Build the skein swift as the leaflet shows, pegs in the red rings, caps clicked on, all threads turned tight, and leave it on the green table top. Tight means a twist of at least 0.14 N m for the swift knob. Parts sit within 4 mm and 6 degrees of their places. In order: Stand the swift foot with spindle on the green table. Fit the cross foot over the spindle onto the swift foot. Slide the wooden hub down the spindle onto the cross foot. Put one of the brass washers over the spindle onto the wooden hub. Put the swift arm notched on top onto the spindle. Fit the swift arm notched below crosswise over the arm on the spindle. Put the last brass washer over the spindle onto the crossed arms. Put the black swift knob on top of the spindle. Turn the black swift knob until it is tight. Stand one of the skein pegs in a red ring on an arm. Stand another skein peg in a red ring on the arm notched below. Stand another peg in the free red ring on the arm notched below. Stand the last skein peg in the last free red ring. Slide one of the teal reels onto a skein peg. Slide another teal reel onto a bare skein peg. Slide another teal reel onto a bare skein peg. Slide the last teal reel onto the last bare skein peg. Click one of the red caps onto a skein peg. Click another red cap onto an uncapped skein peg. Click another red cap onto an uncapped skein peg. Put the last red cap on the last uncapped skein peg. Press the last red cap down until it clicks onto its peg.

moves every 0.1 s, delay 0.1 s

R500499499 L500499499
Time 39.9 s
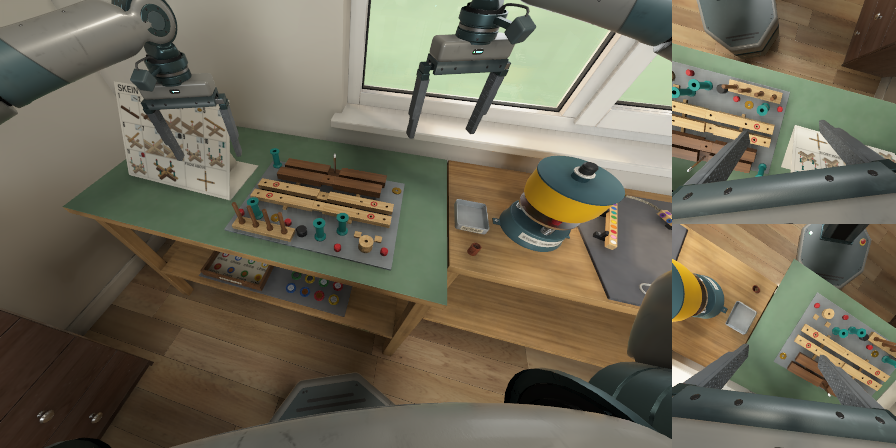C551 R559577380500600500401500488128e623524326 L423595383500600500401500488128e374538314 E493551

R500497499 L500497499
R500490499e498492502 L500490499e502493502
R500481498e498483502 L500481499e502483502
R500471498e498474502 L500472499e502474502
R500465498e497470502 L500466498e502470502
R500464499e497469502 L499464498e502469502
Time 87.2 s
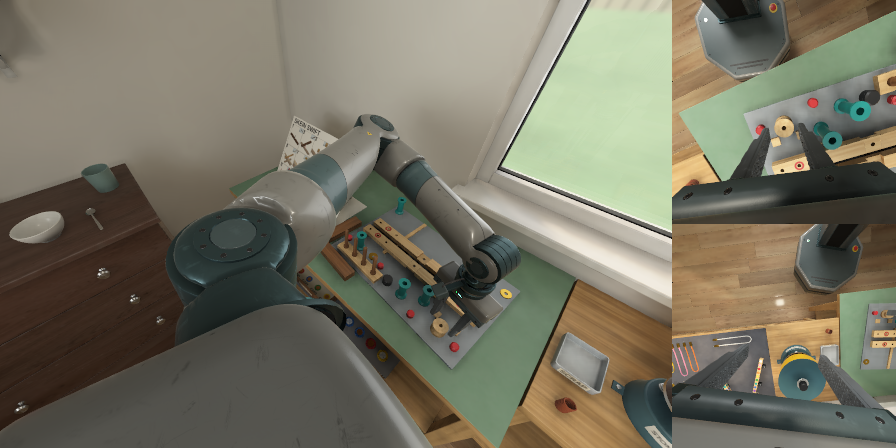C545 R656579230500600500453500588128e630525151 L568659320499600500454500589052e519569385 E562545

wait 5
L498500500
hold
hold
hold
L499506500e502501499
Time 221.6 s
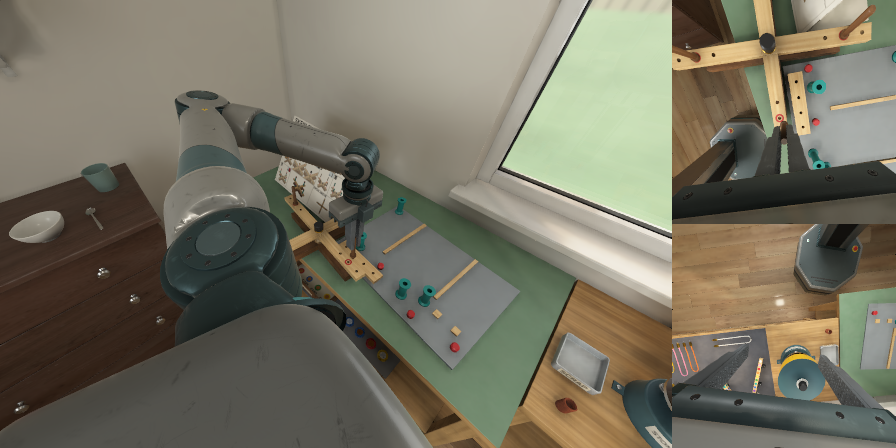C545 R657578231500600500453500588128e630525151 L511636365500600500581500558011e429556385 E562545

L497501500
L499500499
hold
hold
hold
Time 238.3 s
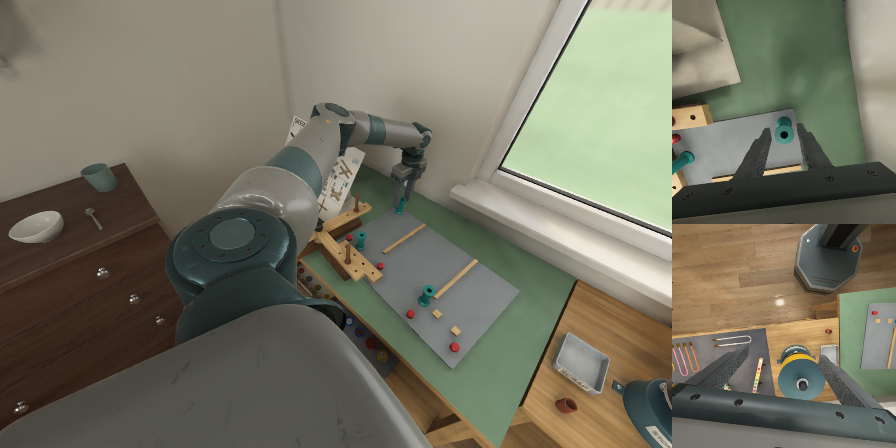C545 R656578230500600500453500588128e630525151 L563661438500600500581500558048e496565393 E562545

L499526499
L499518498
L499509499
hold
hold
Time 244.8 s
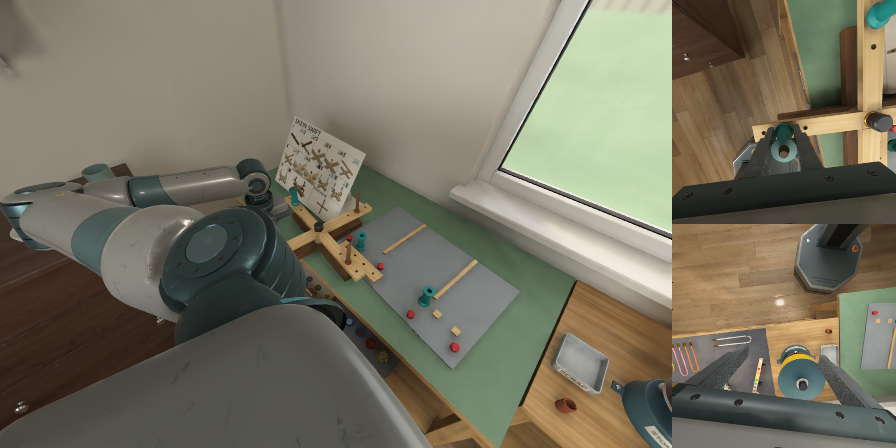C545 R657579231500600500453500588128e631526151 L451653375500600500581500558044e379574331 E562545

hold
L500499499
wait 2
L500490499
L499478499
L499459499e498488500
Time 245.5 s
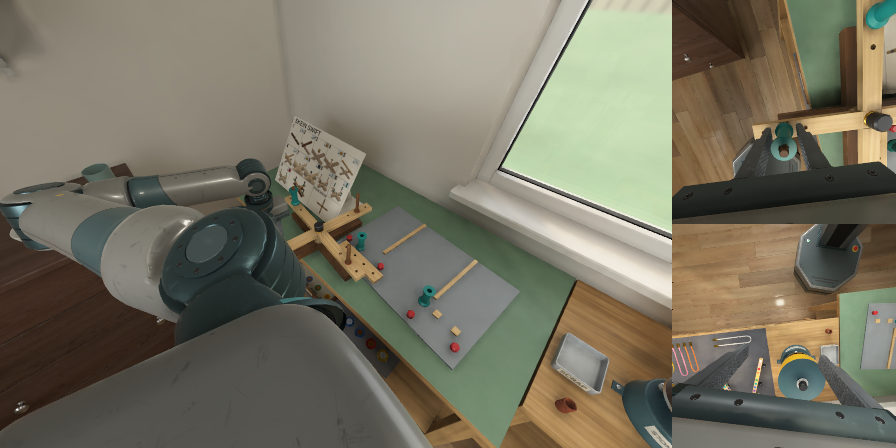C545 R657579231500600500453500588128e631526151 L451652375500600500581500558045e379574331 E562545

L501445499e498486502
L506441499e501487508
L514445499500499500503e506487518
L532456499499497500500e517489537
L549467498499496500500e527489553
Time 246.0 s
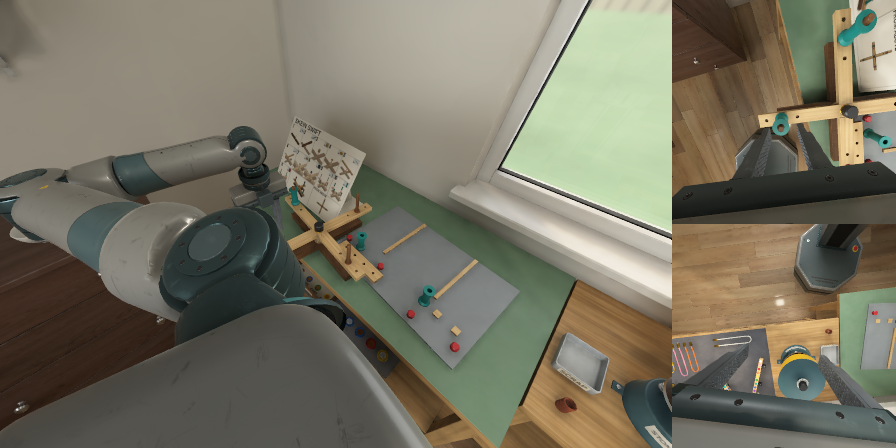C545 R657579231500600500453500588128e631526152 L454632376500600501581499558048e379569333 E562545

L564478497499495500500e539489567
L571487495500494500500e547488571
L574493492500494500500e555486572
L574497490500494499500e561486568
L574501487500494499500
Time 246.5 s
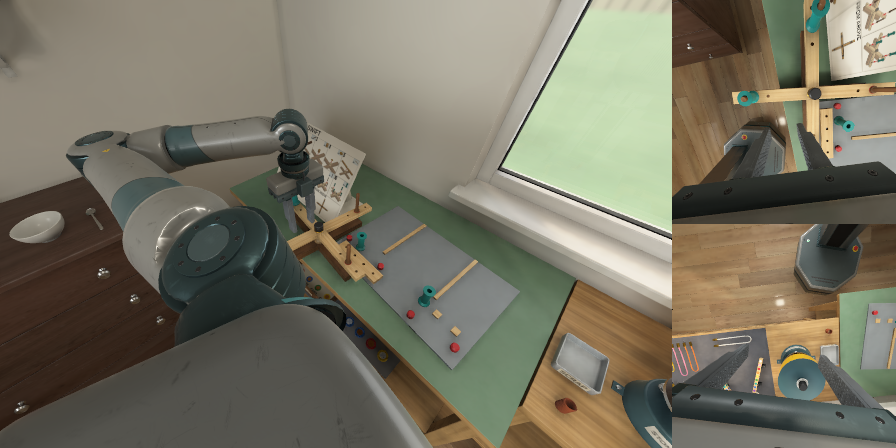C545 R657579231500600500453500588128e631526151 L480625374499600500576500564048e394564357 E562545

L573504485500494499500
L572506483500494499500
L571508481500494499500
L571510478500494499500
L570512476500494499500
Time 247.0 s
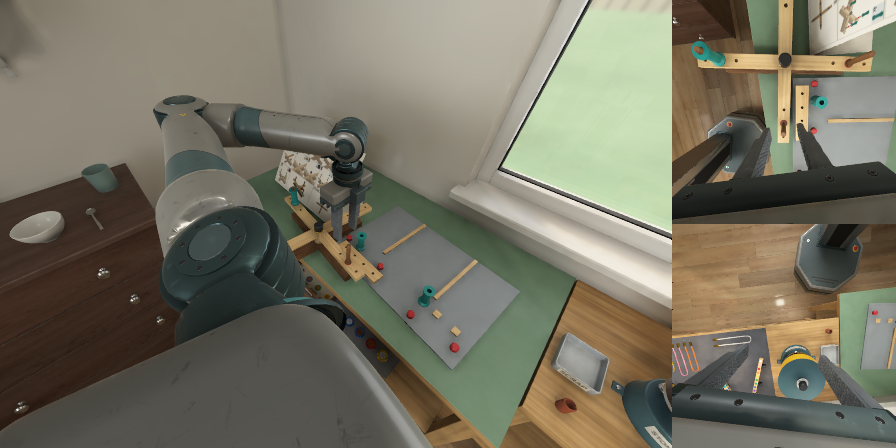C545 R657579231500600500453500588128e630526151 L509627368500600500571500571048e422557381 E562545

L569514473500494499500
L568516471500494499500e592489524
L566518469500494499500
L564519468500494499500
L562522467500494499500
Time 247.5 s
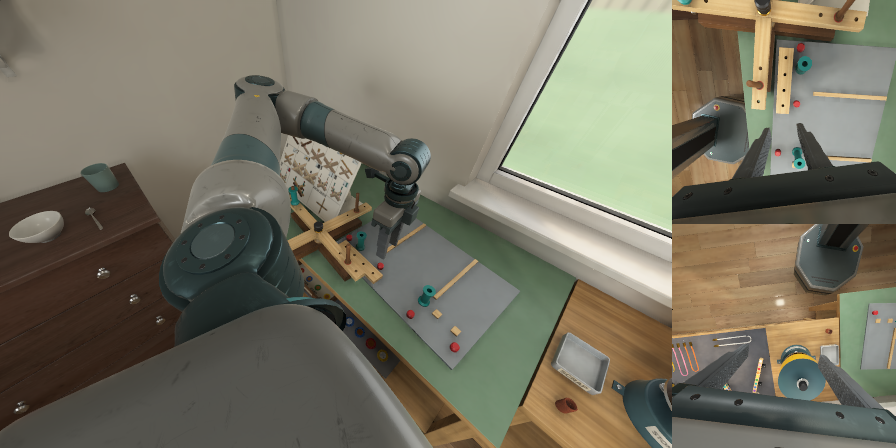C545 R657578231500600500453500588128e630525151 L537633357500600500564500576048e458551394 E562545

L560526465500494499500
L556531465500494499500
L550535467500495499500
L536535474500496499500
L522530483
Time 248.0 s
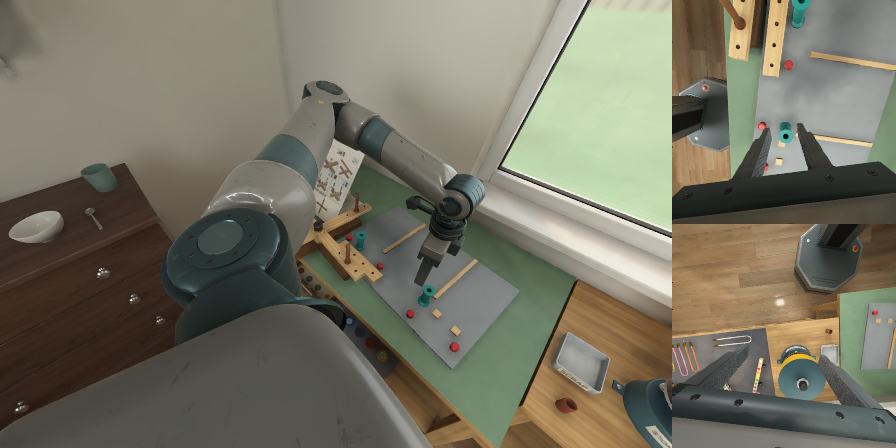C545 R657578231500600500453500588128e630525151 L560645344499600501558500581048e492554394 E562545

L510520491
hold
hold
hold
hold
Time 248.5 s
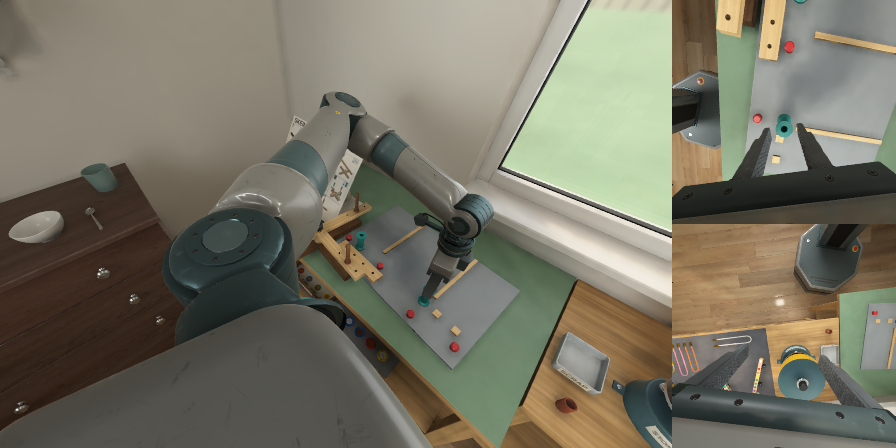C545 R656578230500600500453500588128e630525151 L564652341500600500557500582048e501559392 E562545

L499506500
L499514499e504504499
L498528499
L499537499
L498540500
L499535500
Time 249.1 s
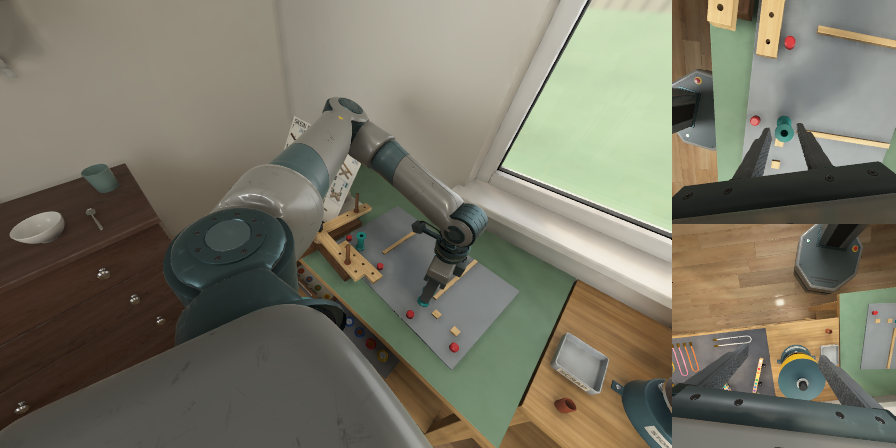C545 R657579231500600500453500588128e630526151 L564658341500600500557500582048e502563392 E562545

L499526500
L499519499
hold
L499505499
hold
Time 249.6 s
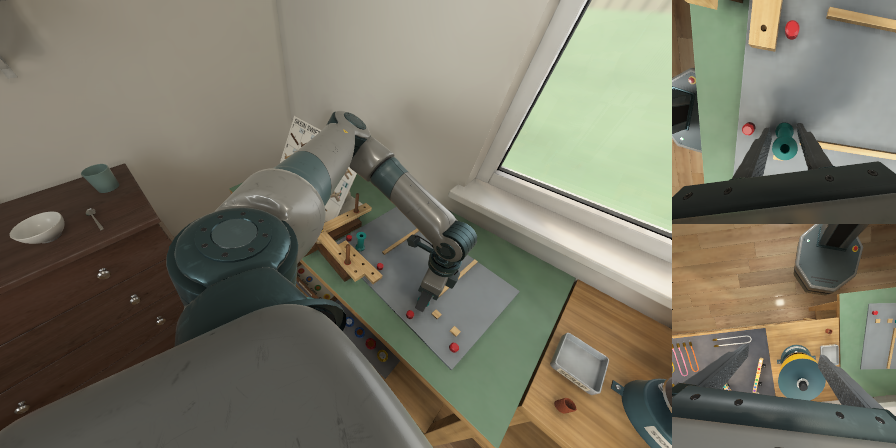C545 R656579231500600500453500588128e630526151 L563671341500600500557500582048e504569391 E562545

L500500500499500500474
L499499500
hold
hold
hold
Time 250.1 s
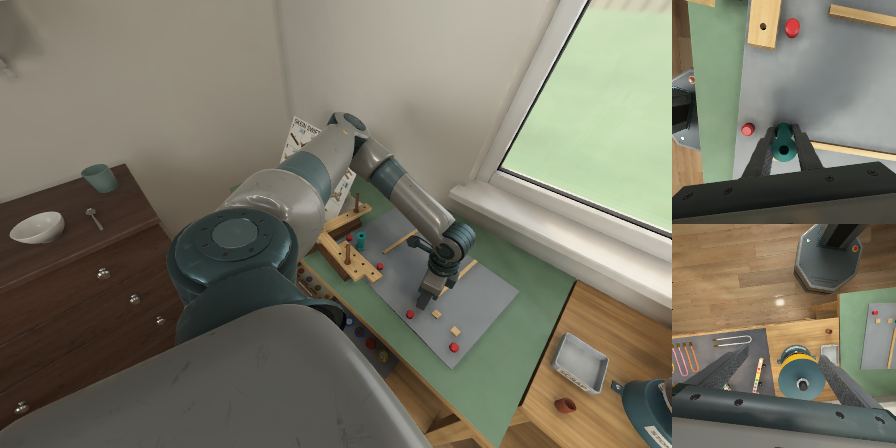C545 R656579231500600500453500588128e630526151 L563671341500600500557500582033e503570391 E562545

hold
L499491500
L498481502
L493468511501501500500
L487459522500502500500
L479455535500503500500e458471511
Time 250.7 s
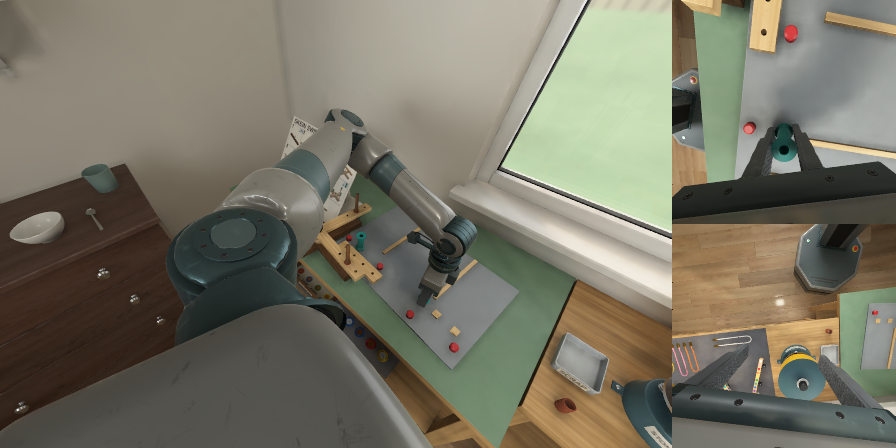C545 R656579231500600500453500588128e630526151 L563667342500600500557500582033e501567391 E562545

L474456543500504500500e451470510
L471460549500505500500
L469464552500505501500
L469467553500505501500
L468470554500505501500
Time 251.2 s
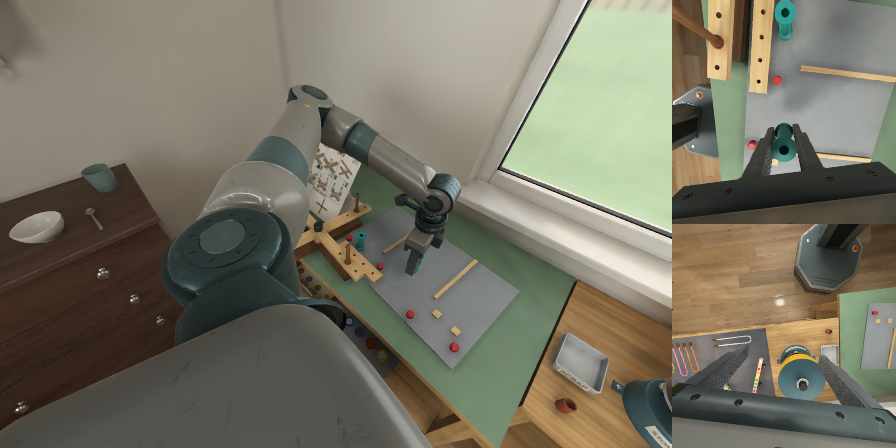C545 R657578231500600500453500588128e630526151 L554650359501600500562500579033e481556395 E562545

L468472555501506500500
L467473556501506500500
L467474556501506500500
L467475557501505500500
L467477557501505500500
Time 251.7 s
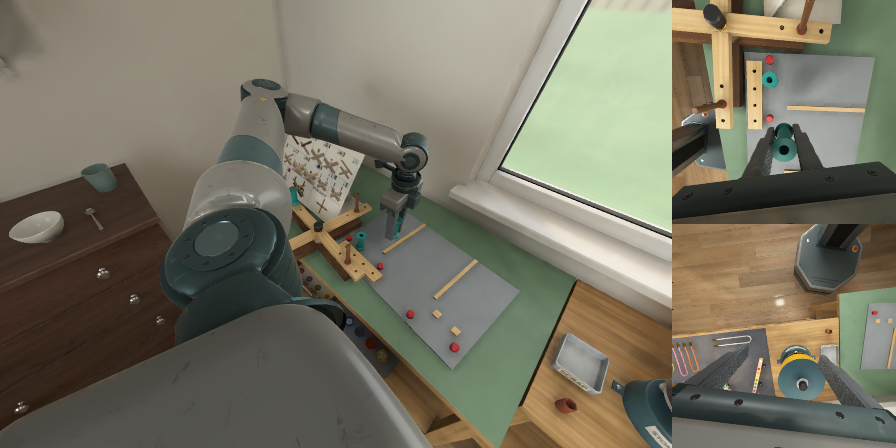C545 R657578231500600500453500588128e630526151 L541638381500600500568500574033e459553394 E562545

L466479558500505500500
L466481558500506501500
L466483558501506501500
L467487557501506500500
L468491554501505500500
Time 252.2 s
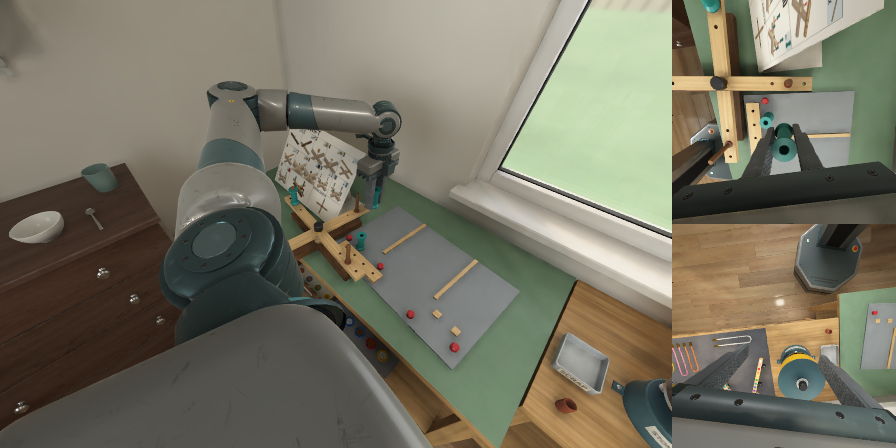C545 R657578231500600500453500588128e630526151 L528630405500600499573501568033e445553391 E562545

L474499543501504500500
L482504530501503500500
L490506516
hold
hold
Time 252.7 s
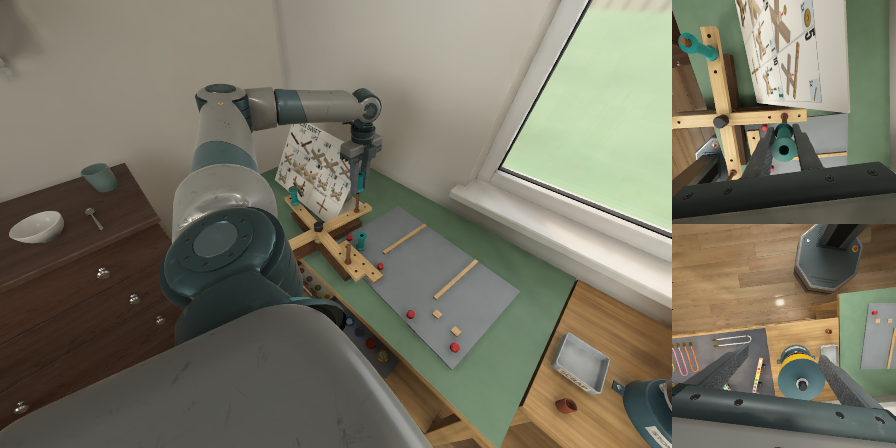C545 R657578231500600500453500588128e630526151 L519630422500600499577500564033e440554389 E562545

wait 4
L500498498
hold
hold
L500503498
L500509498
L500515498e506499503
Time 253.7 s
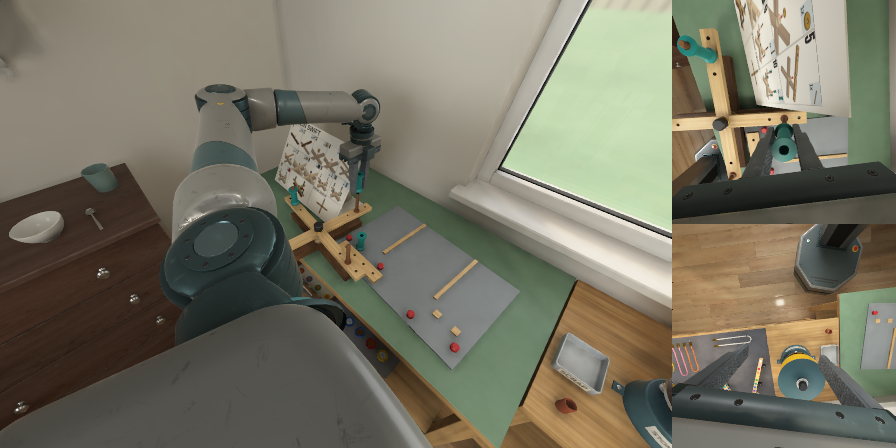C545 R657578231500600500453500588128e630526151 L519631422500600500577500564033e440554389 E562545

L500518498e506499503
L500525499e507501504
L499533498e509504504
L500539499e511506504
L500540499e512505504
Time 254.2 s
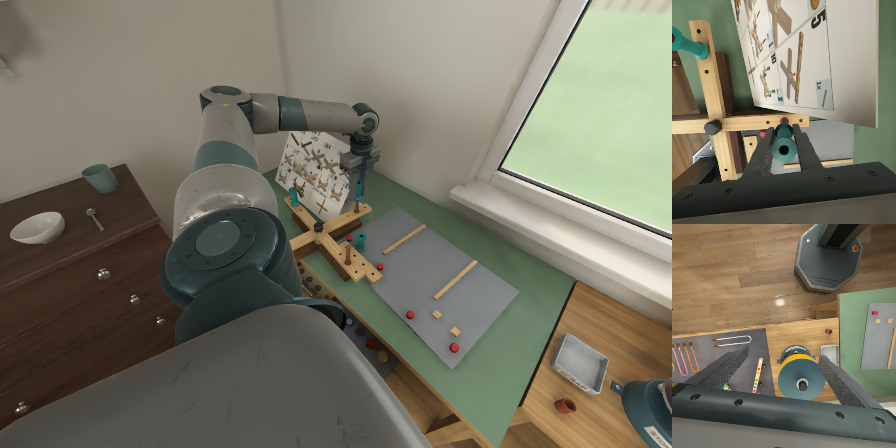C545 R657579231500600500453500588128e630526151 L519640422500600500577500564033e441555390 E562545

L500533499
L499524499
L499513498
L499505498500500500512
hold
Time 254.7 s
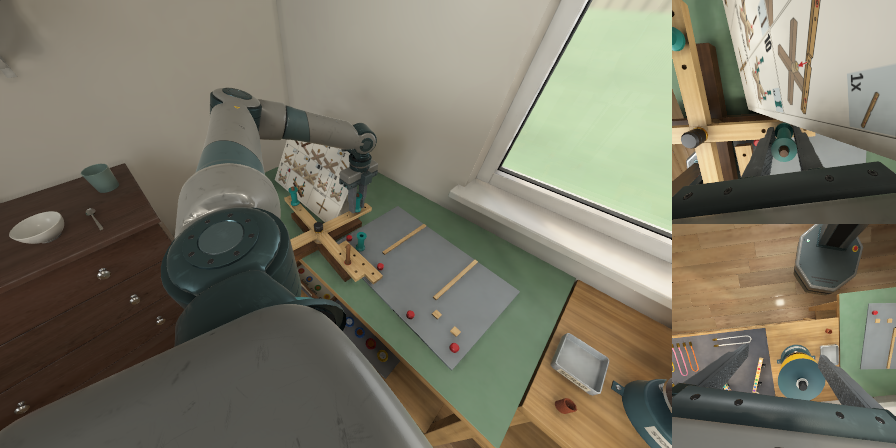C545 R657579231500600500453500588128e630526151 L519653422500600500577500564033e444556391 E562545

hold
hold
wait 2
L500489499
L500477499
L500457499
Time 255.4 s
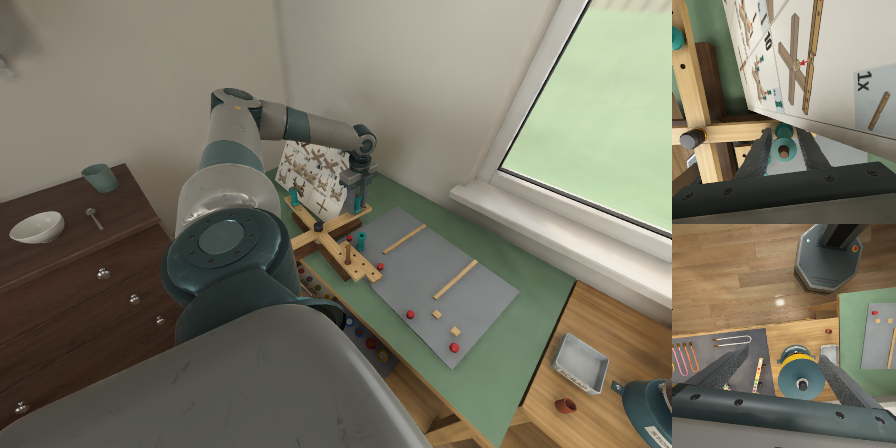C545 R657579231500600500453500588128e630526151 L519653422500600500577500564045e444557391 E562545

L499443497501500500503
L499437492
L500443483
L502463468
L504487454
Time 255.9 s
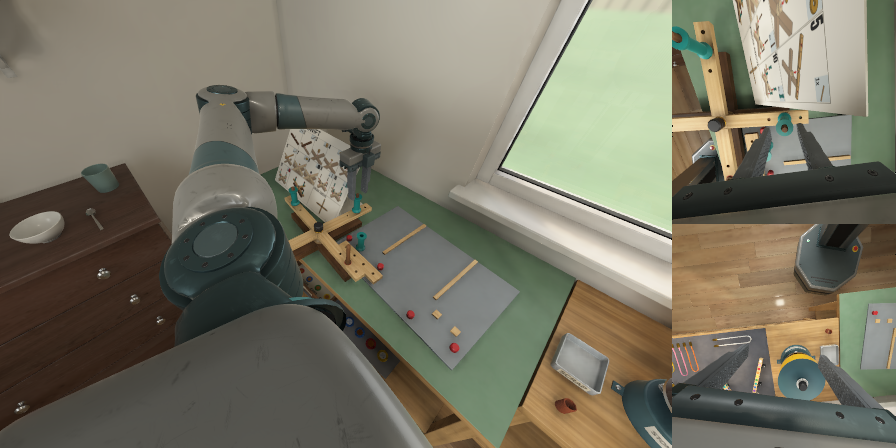C545 R657579231500600500453500588128e630526151 L519633420501600501577499564048e439554389 E562545

L504513444
L504532442
L504546446
L503552453
L502548467
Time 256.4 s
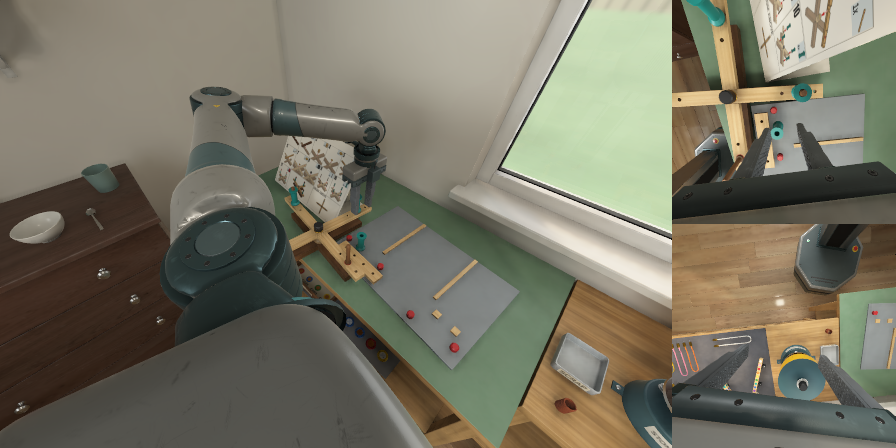C545 R657579231500600500453500588128e630526151 L520635403500600501577499564048e437555388 E562545

L501539481
L500524492
hold
hold
hold
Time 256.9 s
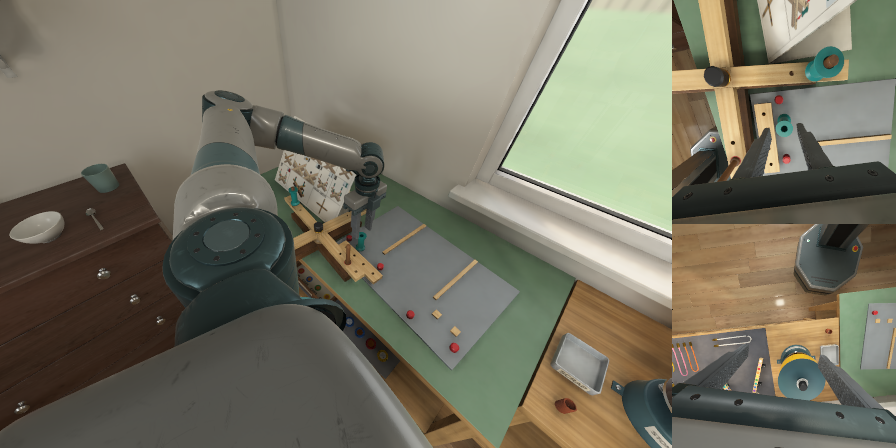C545 R657579231500600500453500588128e630526151 L521652392500600500577500564048e440557389 E562545

L500499499
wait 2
L500508498
L499518498
L499530498
L499535499
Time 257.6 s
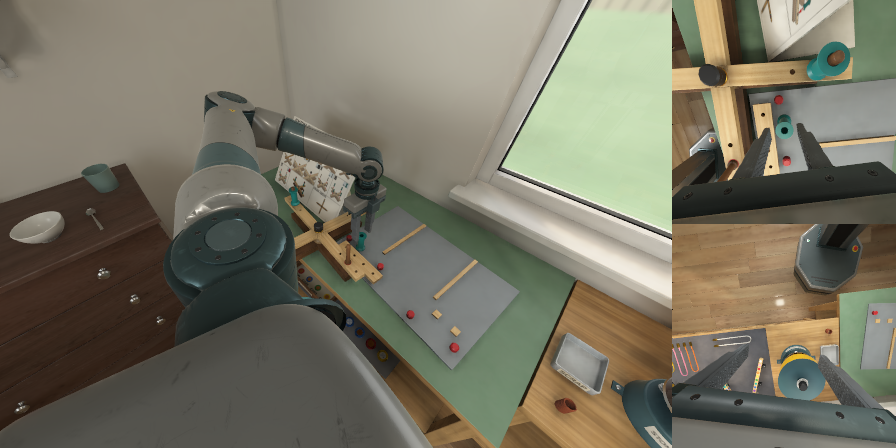C545 R657579231500600500453500588128e630526151 L521656392500600500577500564048e441558390 E562545

L499532499
L499524499500500500500
L500513499
hold
hold
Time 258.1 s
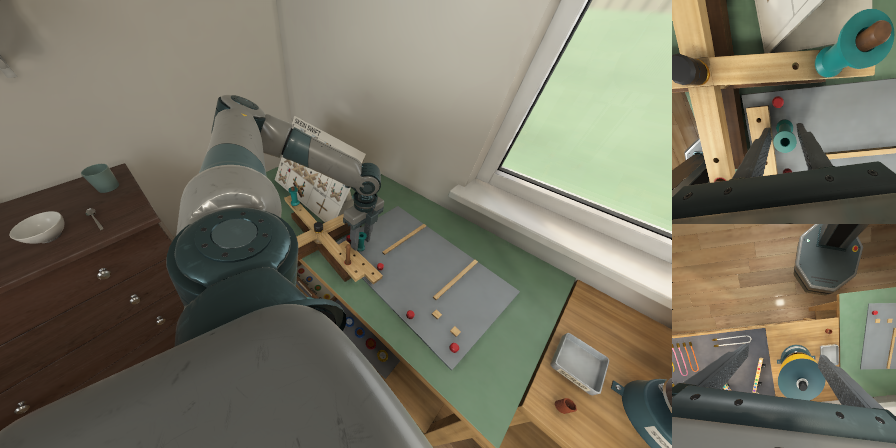C545 R657579231500600500453500588128e630526151 L521667392500600500577500564048e445560391 E562545

L499499499500500500474
hold
hold
L500499499
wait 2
L500491499
L500481499
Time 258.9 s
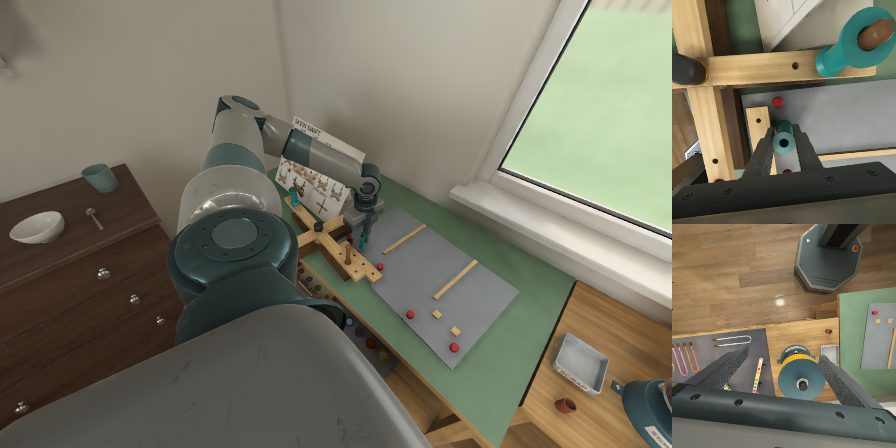C545 R657579231500600500453500588128e630526151 L521667392500600500577500564033e445560391 E562545

L499463499
L498449497
L496439493
L495434488
L491435480
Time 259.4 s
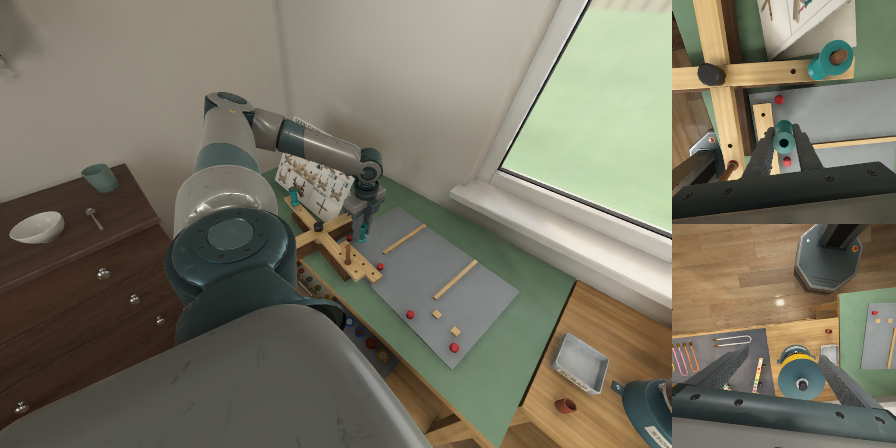C545 R657579231500600500453500588128e630526151 L521653392500600500577500564033e440558389 E562545

L488437473
L483444464
L480452456
L476466449
L475480447
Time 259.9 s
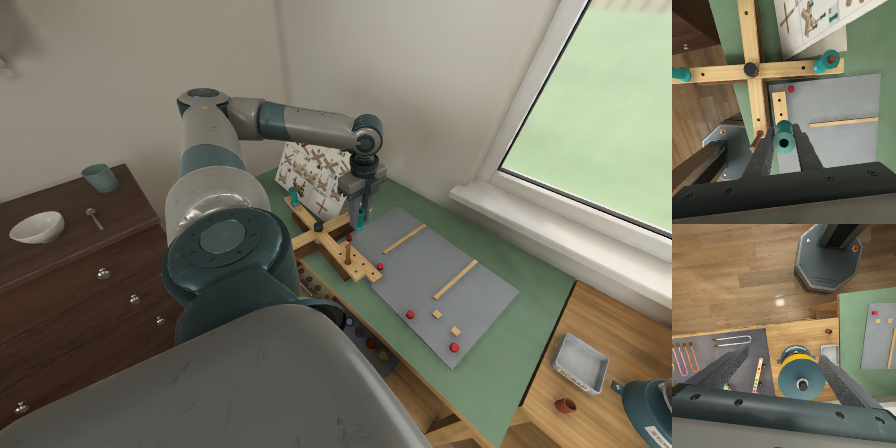C545 R657579231500600500453500588128e630526151 L516629381501600501577499564033e431555386 E562545

L479495455
L485505467
L492508481
hold
hold
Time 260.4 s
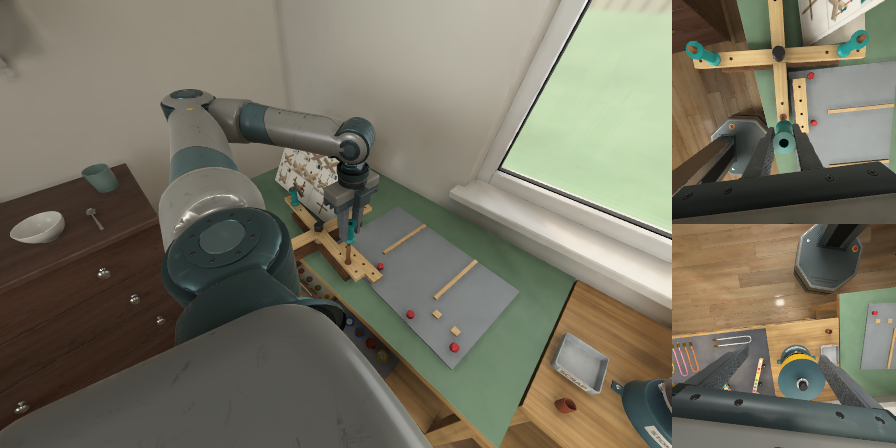C545 R657579231500600500453500588128e630526151 L509626365500600500577500564033e426555383 E562545

hold
hold
L499499499
hold
L499499500
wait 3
L500505499
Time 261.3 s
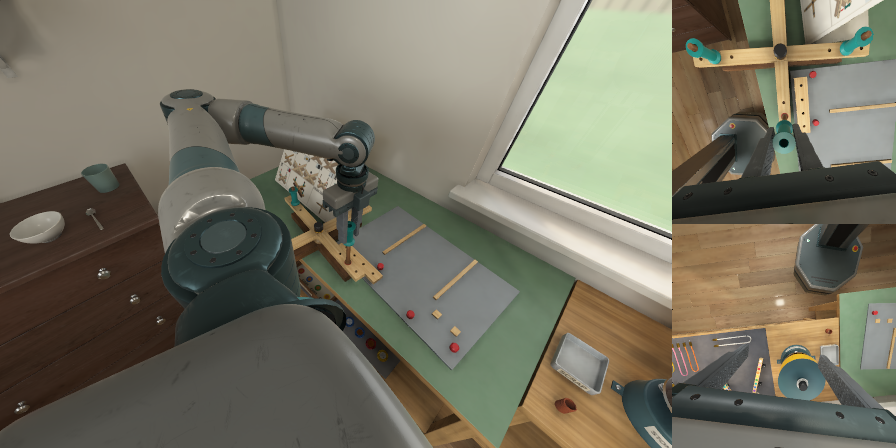C545 R657579231500600500453500588128e630526151 L508626365500600500577500564033e426555383 E562545

L500510499
L500515499
L500518499
L500526500
L499534499
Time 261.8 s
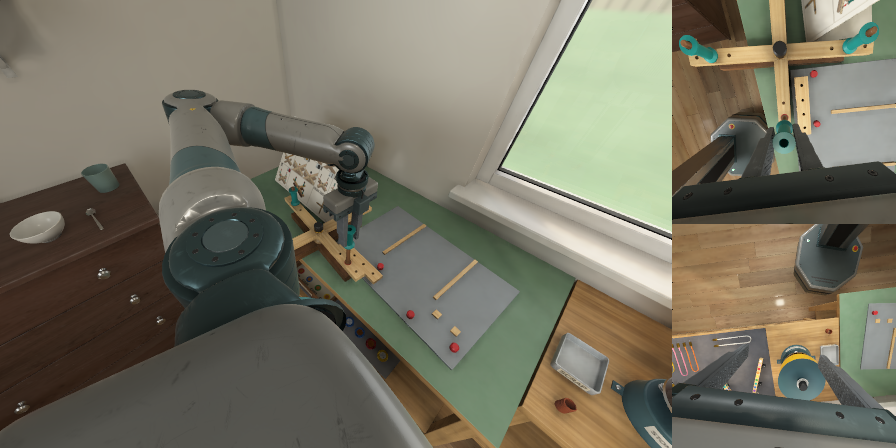C545 R657579231500600500453500588128e630526151 L509631365500600500577500564033e426555384 E562545

L499539499
L499539499
L499532499
L499524499
L500513499
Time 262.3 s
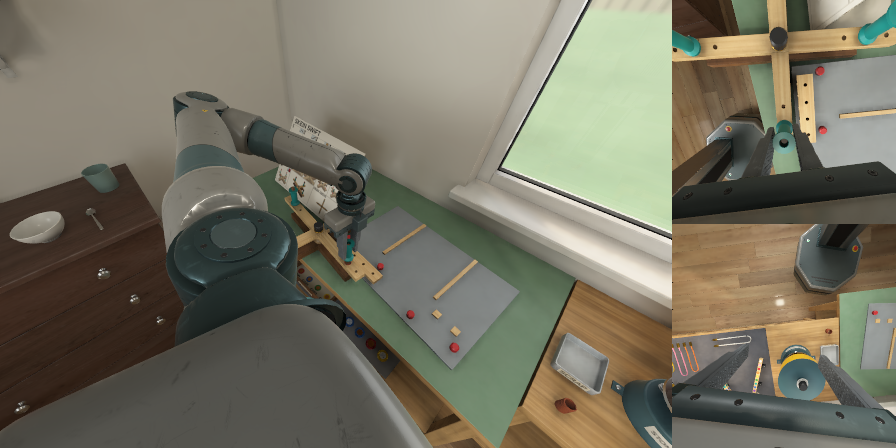C545 R657579231500600500453500588128e630526151 L508645365500600500577501564033e429556385 E562545

L500506499501500499512
hold
L499499499
L499498499500500500500
hold
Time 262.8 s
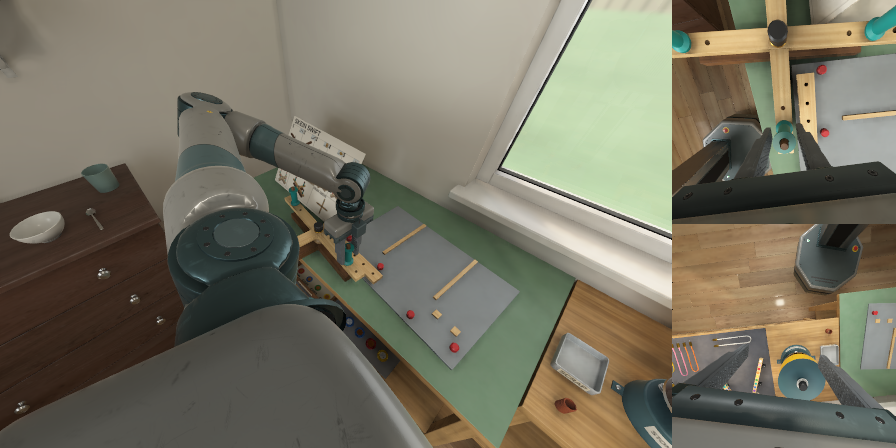C545 R657579231500600500453500588128e630526151 L509649365500600500577499564045e430557385 E562545

hold
hold
L500491499
L500481499
L500464499
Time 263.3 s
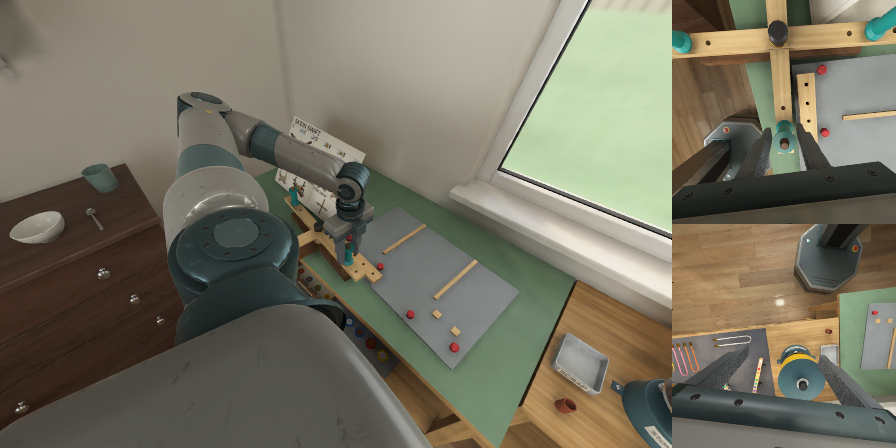C545 R657579231500600500453500588128e630526151 L509648365500600500577500564045e429557385 E562545

L500452499
L506449499
L513455497
L529471494
L543487491
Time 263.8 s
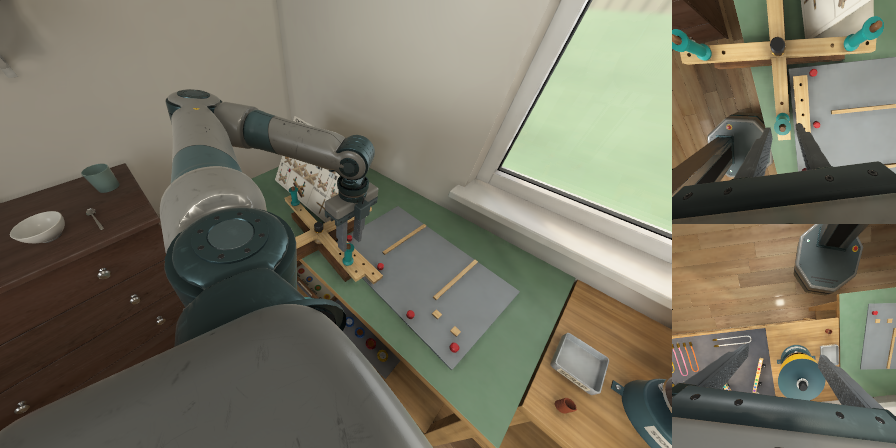C545 R657579231500600500453500588128e631526151 L510632365501600500577499564045e428555384 E562545

L554505485
L557518480500500500489
L554528474e575510519
L550534469
L544537465
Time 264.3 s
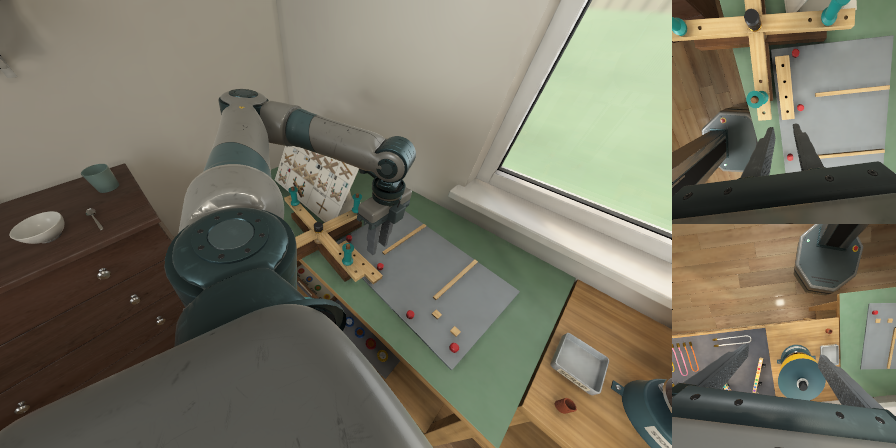C545 R657579231500600500453500588128e630526151 L530633359500600500577500564034e452558393 E562545

L539540461
L534542458
L529543456
L524543455
L518542456
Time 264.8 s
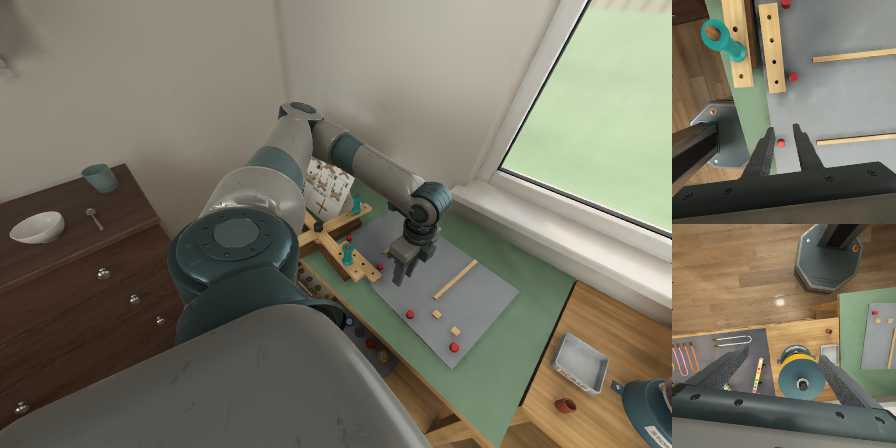C545 R657579231500600500453500588128e630526151 L546650344500600500577500564034e480566395 E562545

L513536464
L508527474
L503516486
hold
L499502498
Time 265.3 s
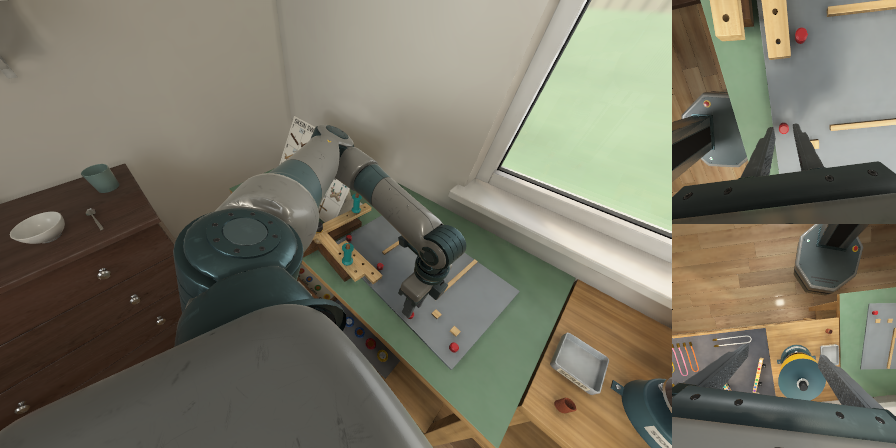C545 R656579231500600500453500588128e630526151 L551664331500600500577500564034e495577391 E562545

hold
hold
L500507500
L500515500
L499519500
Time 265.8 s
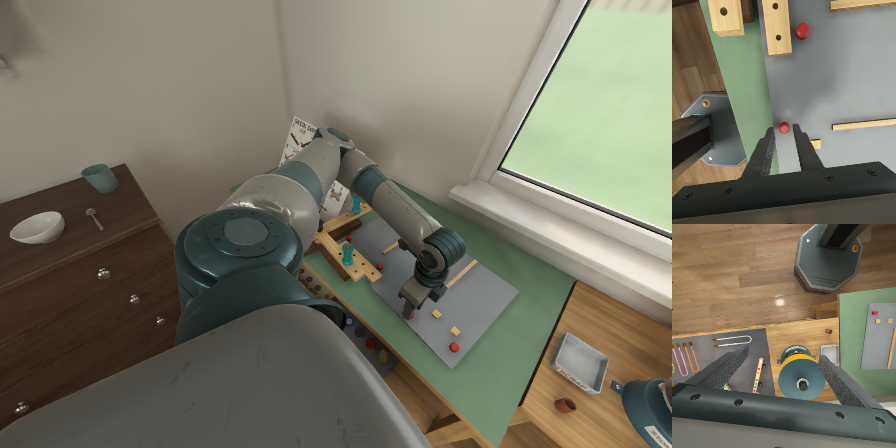C545 R657579231500600500453500588128e630526151 L551665330500600500577500564034e495578391 E562545

L499518500e503506498
L499511499e503503499
hold
hold
L499500500500500500476
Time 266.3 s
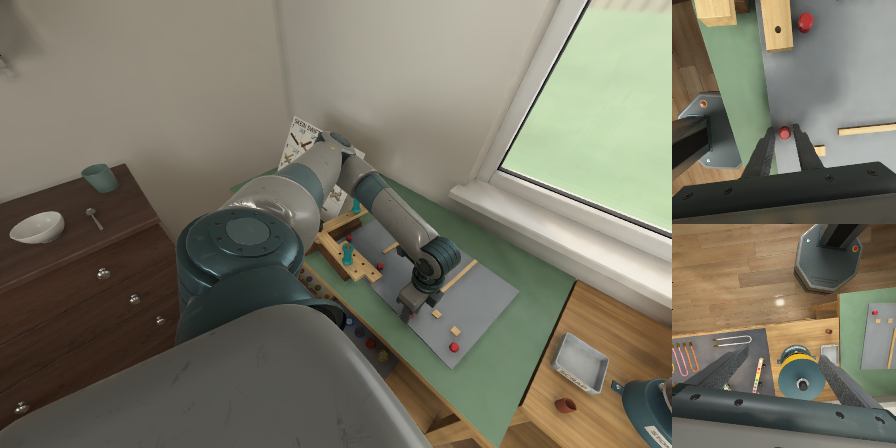C545 R657579231500600500453500588128e630526151 L551671330500600500577500564034e496580390 E562545

hold
hold
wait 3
L499491501
L497482504
L491472516
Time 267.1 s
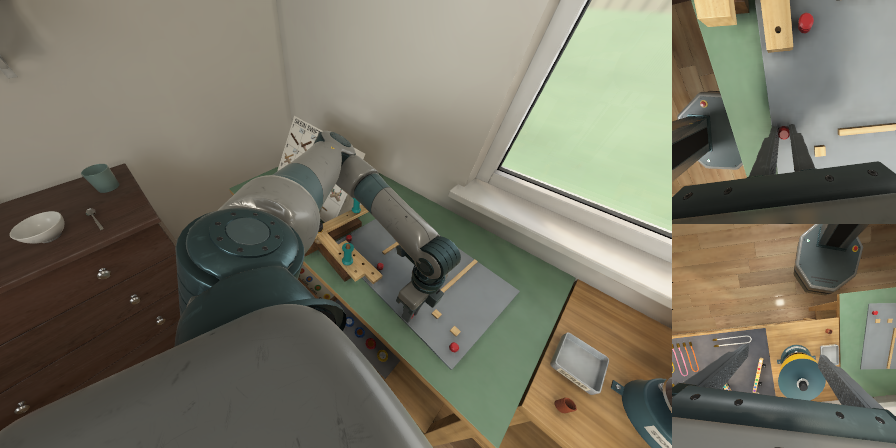C545 R657579231500600500453500588128e630526151 L551671330500600500577500564020e496580390 E562545

L482467530
L473466543
L468467551
L464469555
L463471557
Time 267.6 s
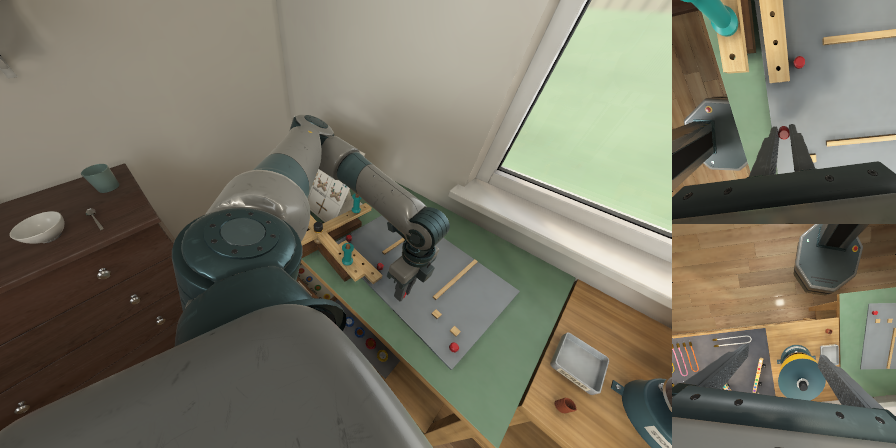C545 R656579231500600500453500588128e630526151 L544659342500600500577500564020e480571394 E562545

L462473557
L461474556
L459475556
L458475556
L457476555
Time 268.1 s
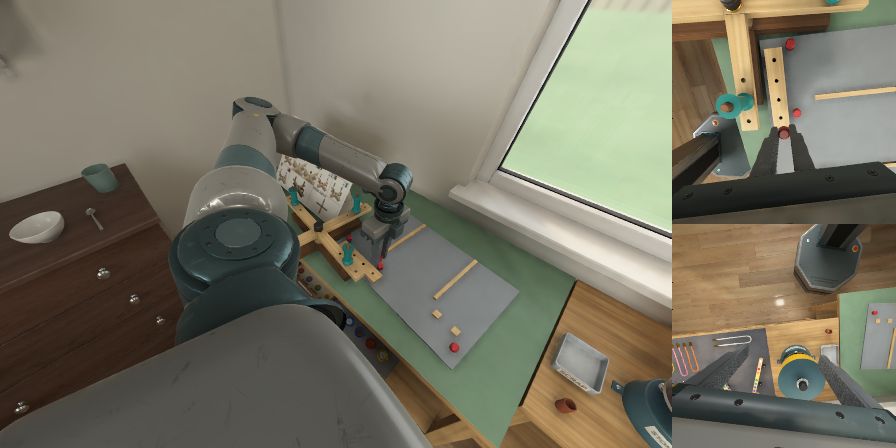C545 R657579231500600500453500588128e630526151 L530648365500600500577500564020e451561392 E562545

L456476554
L455476553
L454477553
L453477552
Re501501502 L452478551e464496480
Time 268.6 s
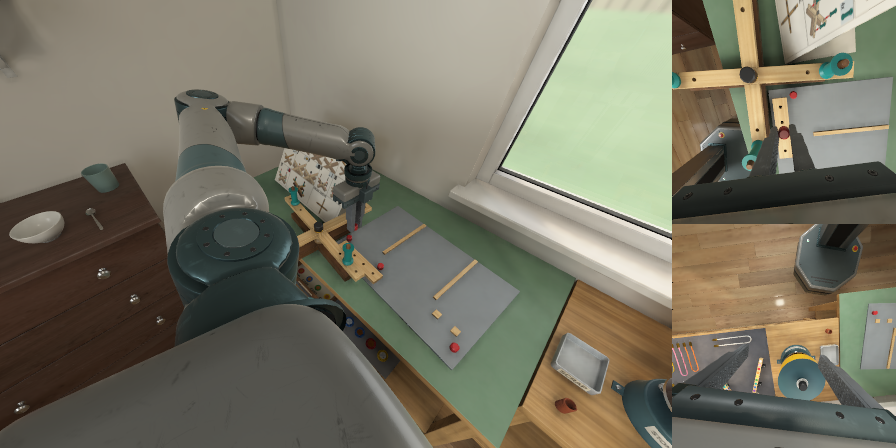C545 R657579231500600500453500588128e630526151 L512639388500600500577500564020e428555385 E562545

L450478549
L449479548
L448479547
L447479546
L445480545e479499485
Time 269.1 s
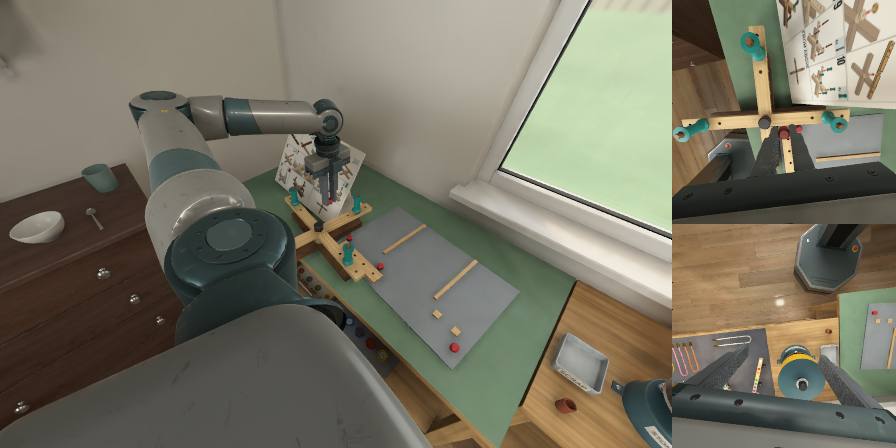C545 R657579231500600500453500588128e630526151 L493630409501600500577500564020e414553376 E562545

L444481543e483501487
L443483541
L445486538
L453492530
L465497522
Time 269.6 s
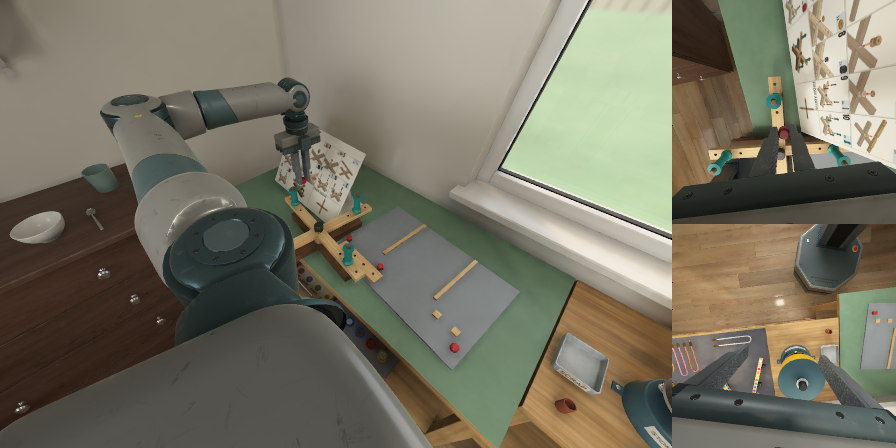C545 R657579231500600500453500588128e631526151 L471624426501600499577500564020e406553370 E562545

L479500512
hold
hold
hold
hold
